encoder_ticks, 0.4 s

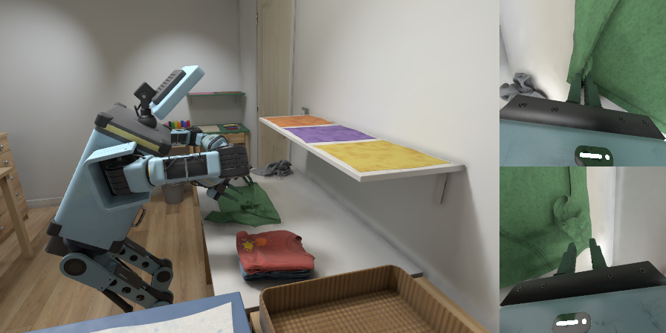R joints 130 20 -115 138 -146 100 30, 459 -83 96, 82 -4 -57, 58 5 82, 25. L joints 109 45 -90 110 49 -73 -18, 586 199 28, 53 0 -85, -85 -1 -53, 8. Torso joints 359. Base. Camera 238 -1144 598, 24 92 -33, 97 -25 -1
3528,2281,741,3614,385,3184,2391,25,3285,2558,1022,3303,2603,1216,1846,8,359,0,0,2048

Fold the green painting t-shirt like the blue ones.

3528,2281,741,3614,385,3184,2391,25,3285,2557,1022,3304,2601,1211,1853,18,359,0,0,2048
